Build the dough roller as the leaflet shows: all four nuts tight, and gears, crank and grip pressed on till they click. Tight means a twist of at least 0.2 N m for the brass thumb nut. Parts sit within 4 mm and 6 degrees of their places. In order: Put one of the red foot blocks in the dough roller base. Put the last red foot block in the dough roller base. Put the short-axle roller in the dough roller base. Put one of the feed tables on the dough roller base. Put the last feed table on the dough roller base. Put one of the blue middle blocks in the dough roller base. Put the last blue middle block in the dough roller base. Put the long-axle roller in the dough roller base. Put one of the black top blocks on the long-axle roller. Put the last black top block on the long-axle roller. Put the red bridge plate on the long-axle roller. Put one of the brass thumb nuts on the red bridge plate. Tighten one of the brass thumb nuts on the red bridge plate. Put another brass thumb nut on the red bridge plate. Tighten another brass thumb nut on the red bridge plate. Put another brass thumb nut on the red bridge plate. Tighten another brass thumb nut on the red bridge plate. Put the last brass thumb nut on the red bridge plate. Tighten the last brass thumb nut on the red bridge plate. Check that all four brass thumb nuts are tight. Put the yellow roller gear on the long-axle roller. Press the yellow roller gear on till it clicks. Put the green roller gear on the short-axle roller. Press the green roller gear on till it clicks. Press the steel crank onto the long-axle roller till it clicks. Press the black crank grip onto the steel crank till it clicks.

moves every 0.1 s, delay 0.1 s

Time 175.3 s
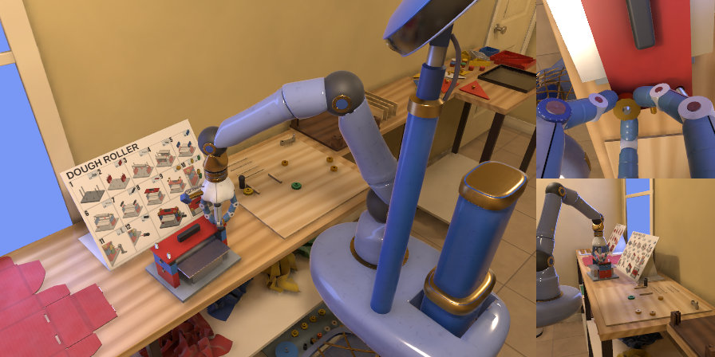C535 R465696472501600500503500600020t500483646i519506645m488511645e537598463

R497501500500548500500i472494485m515484489
R497500501500548500500
R497500502500549500500i472495486
R498500502500548500500
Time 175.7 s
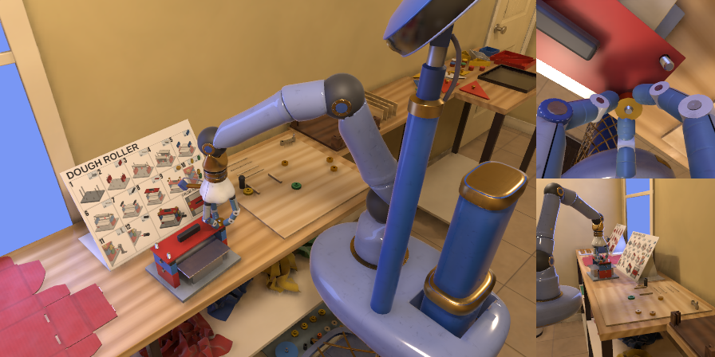C535 R464696472500600500567500574018t500484645i519505645m487509645e537598460

R499500502500542500500i473497486m518483487
R500500501500535501500i474501487m517480486
R500500501500521501500i474504488m516478486
Rt501514492i473505488m515476486
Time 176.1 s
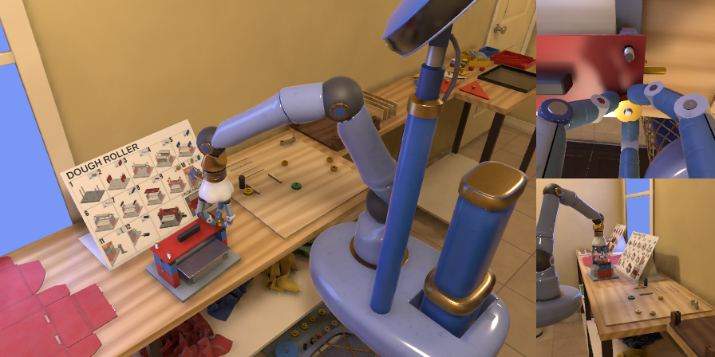C535 R464696472500600499596500527018t500485645i517501644m487513645e536599458

Rt501514492i472506487m515475486
hold
Rt501511494i478503490m515482489
R501500500501501500500t500504498i493500497m505493497
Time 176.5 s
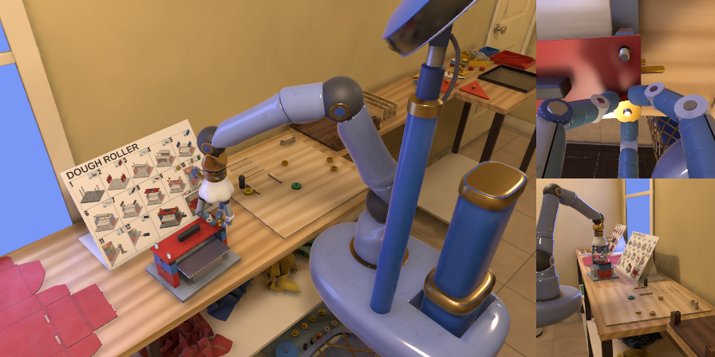C535 R464696472500600499597500525017t500485645i517502645m486512646e536599458

Rt500499500i501500500m500501500
Ri501501500m499501500
Rt500499500i501502500m498501500
Rt500498500i501502500m498501500
Rt500495500i503505500m495501500
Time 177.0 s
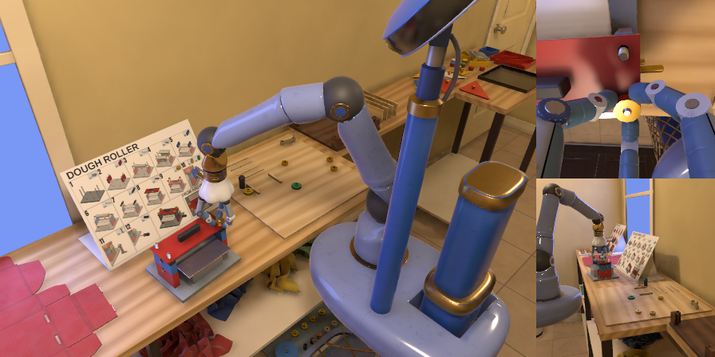C535 R464696472500600500597500524022t500483646i519501645m485514646e536599457

Rt500493500i503508501m495500500
Rt500492501i502508502m496498501
Rt500493501
Ri500503501m498499501
